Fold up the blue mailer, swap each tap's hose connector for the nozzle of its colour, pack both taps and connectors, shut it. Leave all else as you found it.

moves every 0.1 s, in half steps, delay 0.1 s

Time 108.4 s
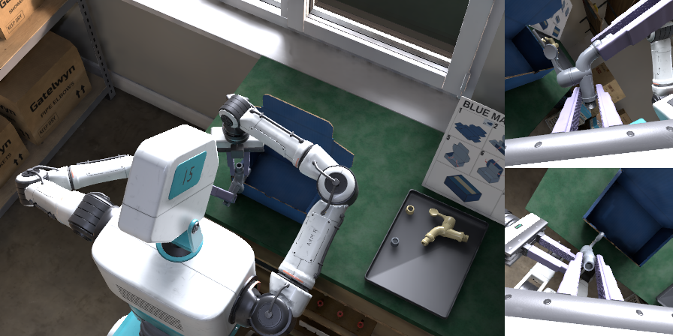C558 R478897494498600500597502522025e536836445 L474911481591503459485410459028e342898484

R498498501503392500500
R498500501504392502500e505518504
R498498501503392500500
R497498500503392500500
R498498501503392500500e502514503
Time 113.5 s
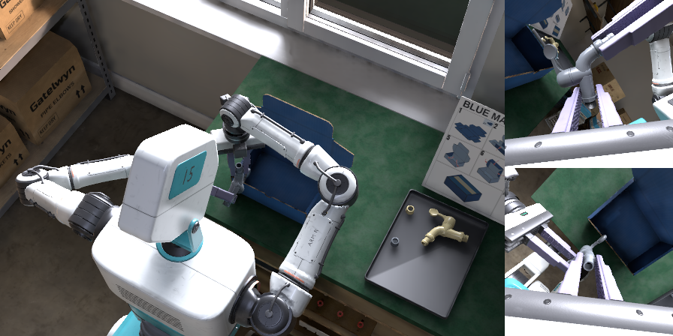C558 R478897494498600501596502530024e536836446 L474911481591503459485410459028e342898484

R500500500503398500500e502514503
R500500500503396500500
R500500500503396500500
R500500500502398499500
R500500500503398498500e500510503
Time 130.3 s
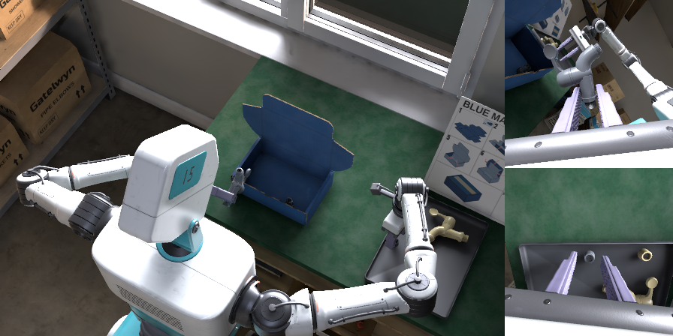C558 R584945466500600499562501579036e577860394 L474911481591503459484410459028e342899484

R500518500
R500510500
hold
hold
R500498500500500500465
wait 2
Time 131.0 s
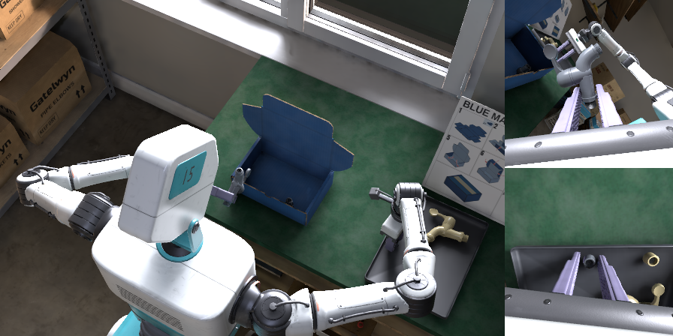C558 R584949466500600500562500579035e577862395 L474911481591503459484410459028e342899484

hold
hold
hold
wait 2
R500476500
R500452500
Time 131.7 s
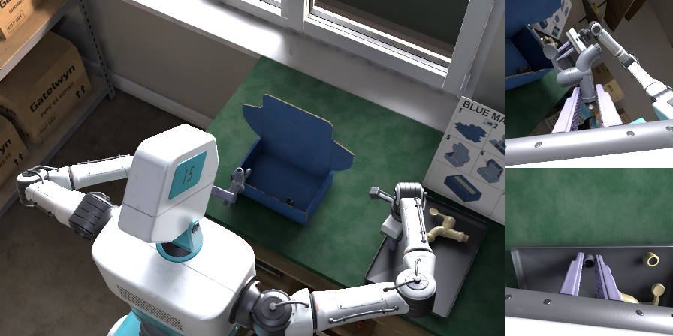C558 R584949466500600499562501579022e577862394 L474911481591503459484410459028e342899484

R500444500
R497444500500496500500e500472493
R487442502500478500500
R473438507500456500500
R453436510498448501500
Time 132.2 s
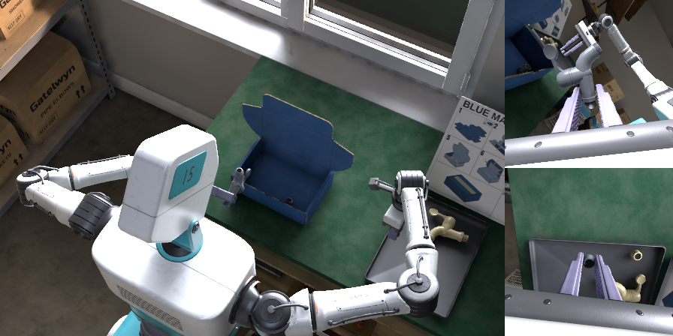C558 R582933467500600500552500585022e577856392 L474911481591503459484410459028e342899484

R433434514498448501500
R420434519500446500500
R411438520501446502500
R408442520500448503500e489470533
R411444520500448503500e485466538
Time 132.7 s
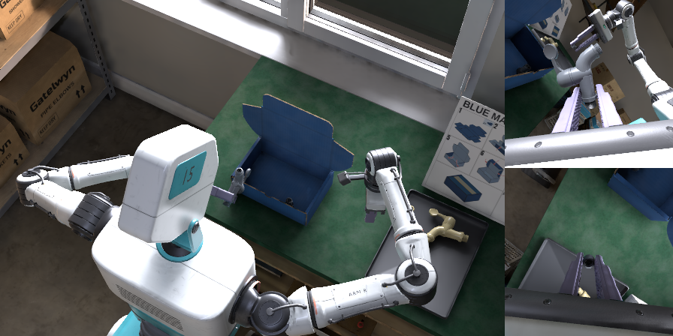C558 R561915471500600501503499600022e575850396 L474911481591503459484410459028e342899484

R411448520501440502500
R411450520501434502500
R409450521501434502500
R406454521500434500500
R404458520500432500500e468472555
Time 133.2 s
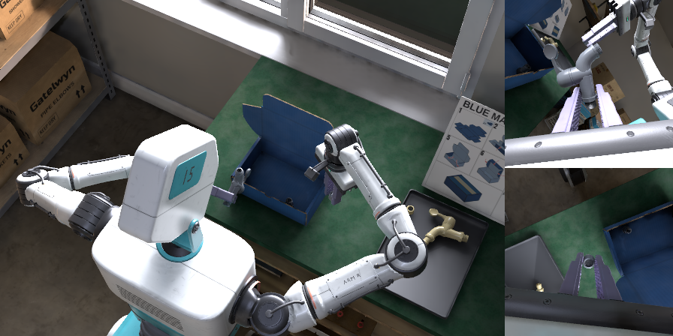C558 R536900477499600501445499584022e571842408 L474911481591503459484410459028e342899484

R402462521501432502500e464472556
R402470521501432502500e461482558
R402478521501434502500e457490560
R405486522501444502500e453492558
R405492522501456502500e451492555
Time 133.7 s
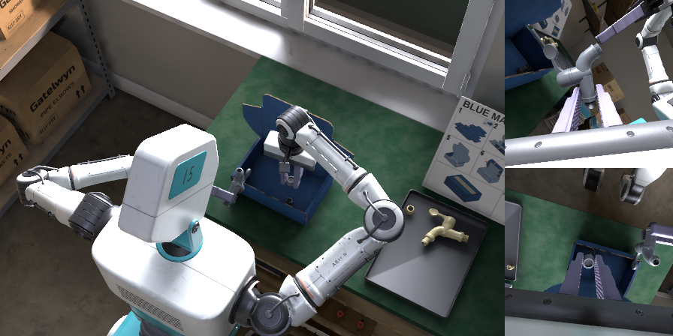C558 R508892483499600500406499533022e560836425 L474911481591503459484410459028e342899484

R405494522501460502500e447492553
R406496521503460500500e443494551
R406498521503460500500e439498549
R412498519501464502500e440498543
R447500511501478502500
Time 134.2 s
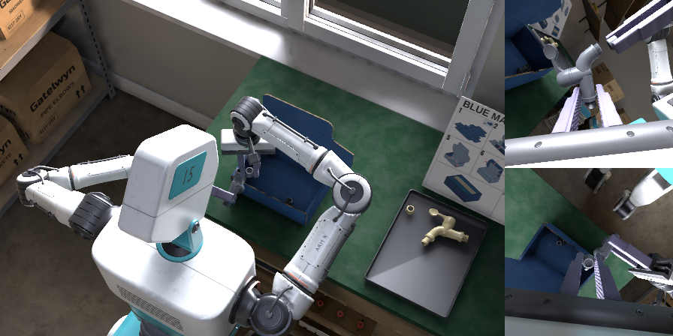C558 R480890489498600500400498491022e540834443 L474911481591503459484410459028e342899484

R484500505
hold
hold
R497508507512500496500
R497514512523500491500
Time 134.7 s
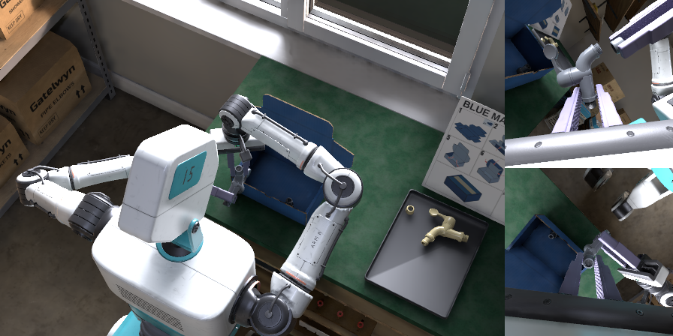C558 R478891490499600505401499488022e539834443 L474911481591503459484410459028e342899484

R498516511526502488500
R500516510525502490500
R502516506515500494500
R501516502505500496500
R500512500
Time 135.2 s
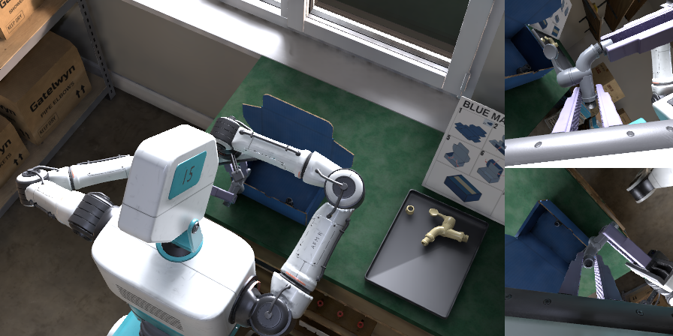C558 R478896492507597522401509489022e539833442 L474911481591503459484410459028e342899484

hold
hold
R501502502
R502500503
R504500505
R505502506498500501500
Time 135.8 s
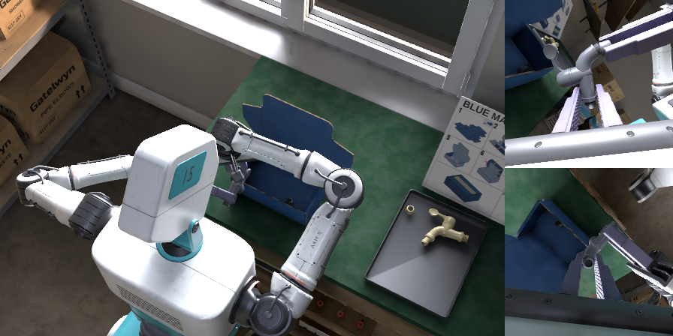C558 R478896493507597522401509489022e539833442 L474911481591503459485410460028e342899484

R503502508489500505500
R502502503477500509500
R500502503474500512500
R500504500477500512500e491514511
R500504500487500507500
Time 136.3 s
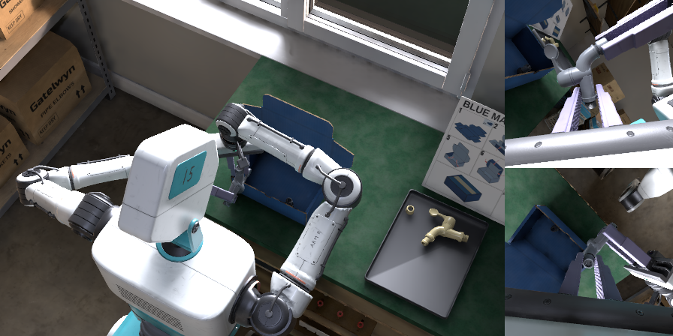C558 R478896494500600507401501488022e538837445 L474911481591503459485410459028e342899484

R499504498
R499504498500500500500
hold
hold
R499504498498546501500
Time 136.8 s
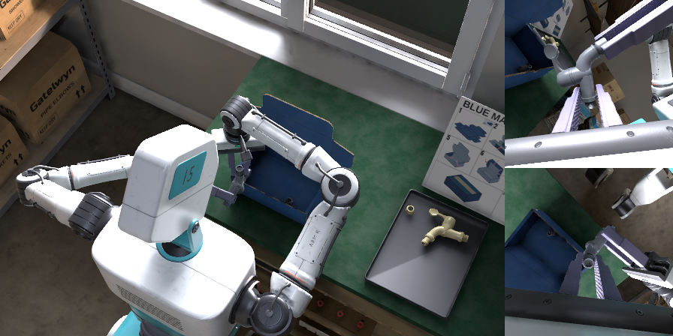C558 R478896493498600501401498488022e537837445 L474911481591503459485410460028e342898484

R499504498498592501500e499486496
R500504500497606502500
R500504500497608502500e495480494
R500504500496610501500
R500502500497610500500
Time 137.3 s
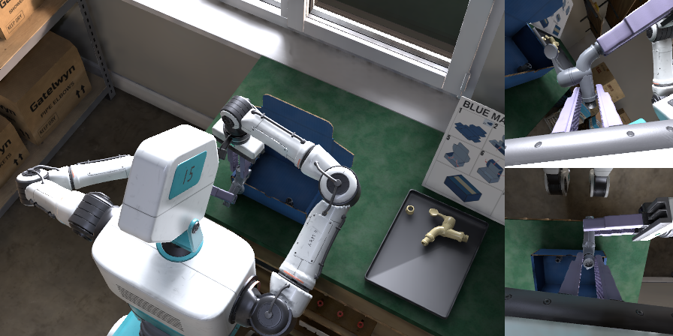C558 R478897493497600501434498575022e536833444 L474911481591503459485410460028e342899484

R500504500498610501500e494476492
R502504499497610502500
R500504497496610501500e493476493
R499504498496610501500
R499504498496608501500e489474491
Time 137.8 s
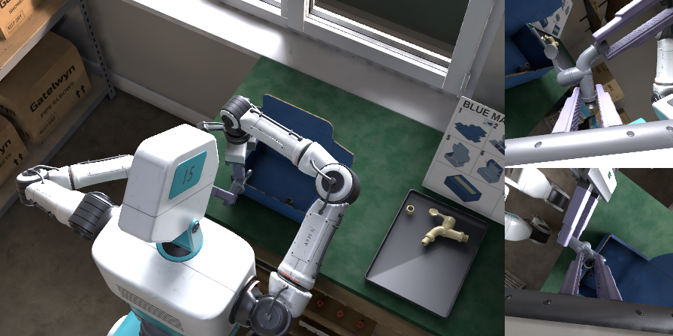C558 R478896494498600501522499598022e535827442 L474911481591503459485410460028e342898484

R500504497497608502500
R500504497497610502500e487474489
R499504496494610502500
R498504497494608502500e481474491
R498504497497608502500
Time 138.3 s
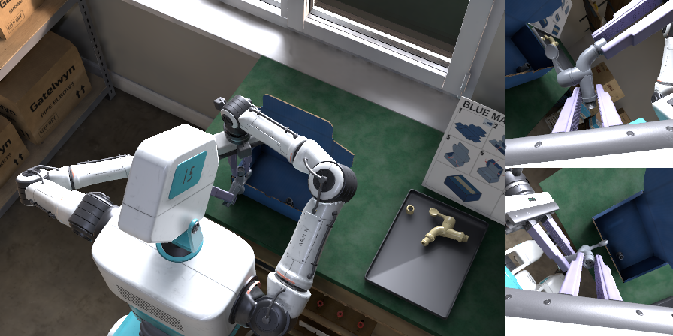C558 R478897494498600501598502521022e531818439 L474911480591503459485410459028e342899484

R496504495497610502500e479472488
R496504495497610502500
R495504496497608502500e475472489
R495504496495608504500
R495504496495610504500e484484495
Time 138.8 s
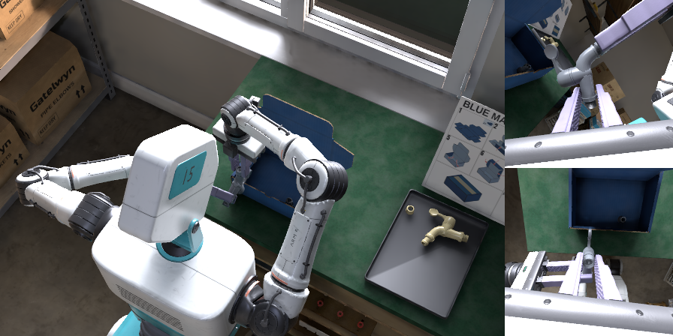C558 R478896494498600501567502426022e524811435 L473911481591503459484410459028e342899484

R495506496497610502500e495494496
R496506495497608502500e499498498
R496504495497600502511e503502500
R495504496498564501500
hold
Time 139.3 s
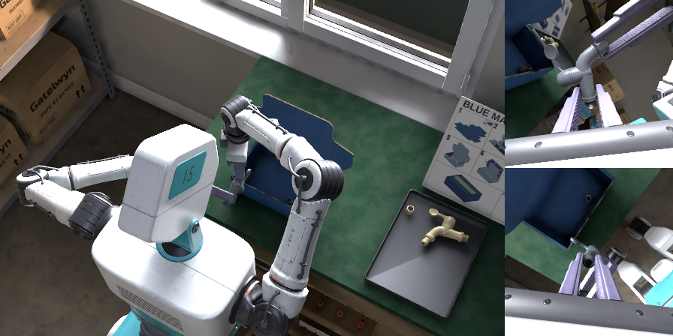C558 R478896494498600501488501401022e523810435 L474911481591503459484410459028e342899484

hold
R499504498
hold
R500500500501494502500
R500500500501458502500
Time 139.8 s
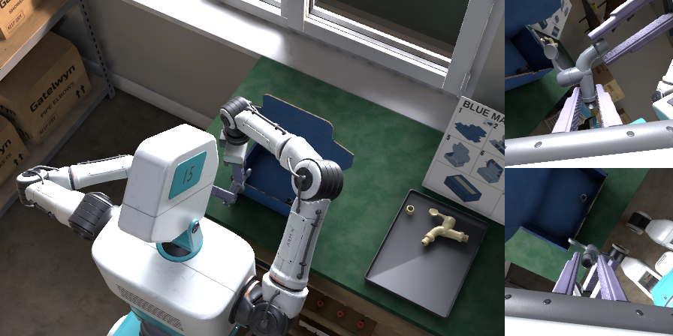C558 R478897493497600501486501401033e524810435 L474911481591503459484410459028e342899484

R500498500502420499500
R501498502503404498500e521526512
R500500500502400499500
R500500500502400499500e518526512
R500500500502400499500
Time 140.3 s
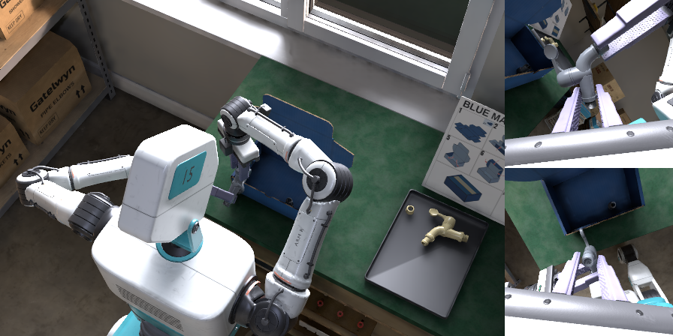C558 R478897493497600501560502420033e529816438 L474911481591503459484410459028e342899484

R499500498502400499500
R500502500504400499500e514524509
R501502502504400499500
R500500500502400499500
R500500500502402499500e507522510
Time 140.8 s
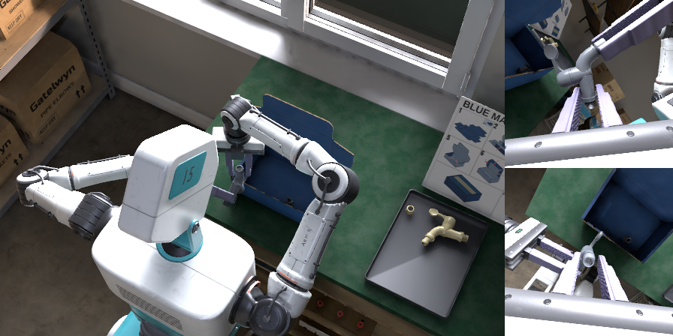C558 R478897493497600501600503504033e534823440 L474911481591503459484410459028e342899484

R500500500503402498500
R499500498503400498500
R500500500502400499500e506520508
R500500500502400499500
R500500500503400500500
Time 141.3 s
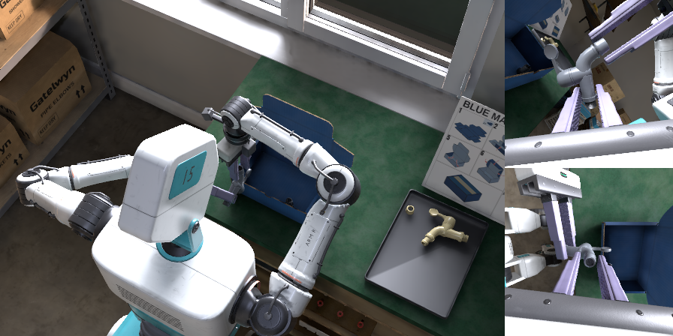C558 R478897493497600501546501589033e536831443 L474911481591503459484410459028e342899484

R500502500503400498500e505516504
R500500500503400498500
R499498498502400499500
R500500500503402500500e504516505
R500502500503400500500
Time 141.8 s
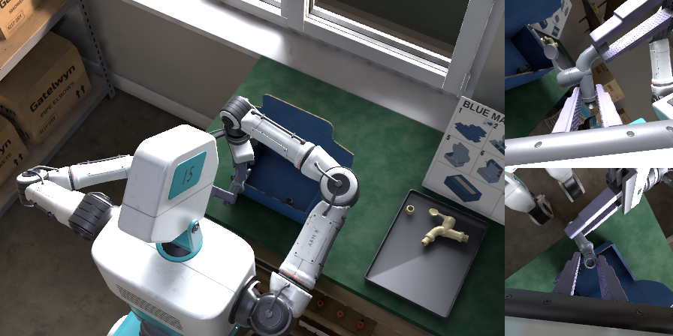C558 R478897493497600500462499593033e537836445 L474911481591503459484410459028e342899484

R500500500503406498500
R500500500502444499500
R500500500500482500500
hold
hold
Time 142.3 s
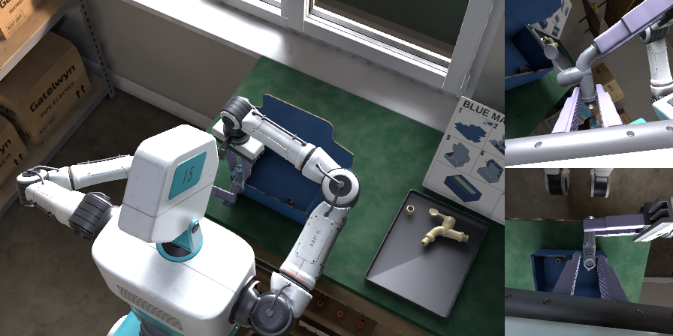C558 R478897493498600501420498560033e537839446 L474911481591503459484410459028e342899484

hold
hold
R500500500500500500467
hold
hold
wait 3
